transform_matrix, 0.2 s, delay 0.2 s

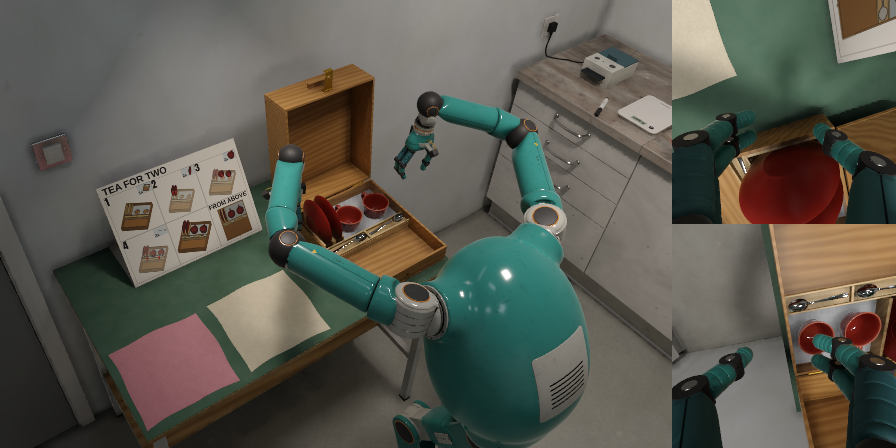R 520 -172 210, 5 5 -100, 13 99 6, 62, tips 0 -41 146, 12 38 147, -12 37 147. L 622 201 119, 1 0 -100, 93 -37 1, 59, tips 0 40 146, 12 -37 147, -12 -37 147. Base. Camera -502 963 1446, 55 -46 -70, -60 -80 5
right matrix: -0.991 0.128 0.049 0.520 0.131 0.990 0.054 -0.172 -0.041 0.060 -0.997 0.210; gripper: 0.062; thumb: 0.000 -0.041 0.146; index: 0.012 0.038 0.147; middle: -0.012 0.037 0.147
left matrix: 0.372 0.928 0.008 0.622 0.928 -0.372 -0.002 0.201 0.001 0.008 -1.000 0.119; gripper: 0.059; thumb: 0.000 0.040 0.146; index: 0.012 -0.037 0.147; middle: -0.012 -0.037 0.147
base: 0.000 0.000 0.000

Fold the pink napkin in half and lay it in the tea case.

right matrix: -0.936 -0.352 0.026 0.531 -0.351 0.935 0.042 -0.101 -0.039 0.030 -0.999 0.211; gripper: 0.056; thumb: 0.000 -0.037 0.146; index: 0.012 0.036 0.147; middle: -0.012 0.036 0.147
left matrix: 0.376 0.927 0.011 0.624 0.927 -0.376 0.001 0.202 0.005 0.010 -1.000 0.113; gripper: 0.056; thumb: 0.000 0.037 0.145; index: 0.012 -0.036 0.146; middle: -0.012 -0.036 0.146
